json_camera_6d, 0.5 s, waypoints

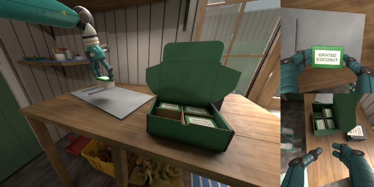R 352 -23 170, -42 62 66, 43 -51 75, 25, tips 0 -22 145, 12 21 147, -12 21 147. L -181 -82 477, 13 82 56, 83 22 -51, 79, tips 0 49 146, 12 -47 147, -12 -47 147. Base. Head 22 22. Camera 243, 0 -93 -37
{"right": {"position": [0.352, -0.023, 0.170], "rotation": [-0.796, -0.603, 0.049, 0.431, -0.508, 0.746], "gripper": 0.025, "thumb": [0.000, -0.022, 0.145], "index": [0.012, 0.021, 0.147], "middle": [-0.012, 0.021, 0.147]}, "left": {"position": [-0.181, -0.082, 0.477], "rotation": [0.542, -0.532, 0.650, 0.830, 0.218, -0.514], "gripper": 0.079, "thumb": [0.000, 0.049, 0.146], "index": [0.012, -0.047, 0.147], "middle": [-0.012, -0.047, 0.147]}, "base": [0.000, 0.000, 0.000], "head": [0.383, 0.381]}

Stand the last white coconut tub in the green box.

{"right": {"position": [0.353, -0.023, 0.169], "rotation": [-0.796, -0.603, 0.049, 0.431, -0.508, 0.746], "gripper": 0.025, "thumb": [0.000, -0.022, 0.145], "index": [0.012, 0.021, 0.147], "middle": [-0.012, 0.021, 0.147]}, "left": {"position": [-0.038, -0.037, 0.354], "rotation": [0.407, -0.560, 0.722, 0.909, 0.169, -0.381], "gripper": 0.064, "thumb": [0.000, 0.035, 0.145], "index": [0.012, -0.036, 0.147], "middle": [-0.012, -0.036, 0.146]}, "base": [0.000, 0.000, 0.000], "head": [0.382, 0.381]}
